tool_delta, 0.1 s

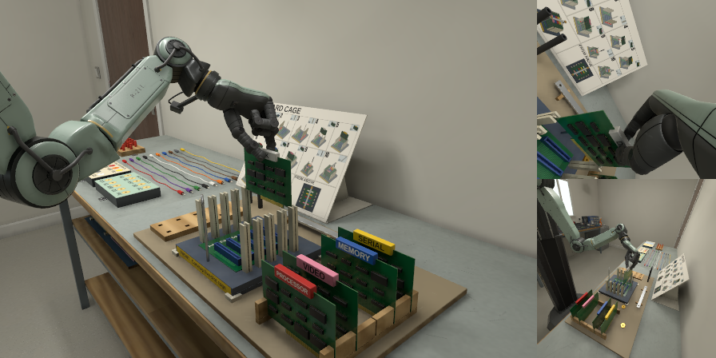R -15 211 820, 38 82 -42, 81 -8 58, 0, tips 19 43 148, 22 69 150, 8 54 76, -14 52 68. Base. Camera 447, -1 32 95, 100 4 0

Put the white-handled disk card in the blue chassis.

R502500503t502512496i503487495m500499500r500500500 B500500500
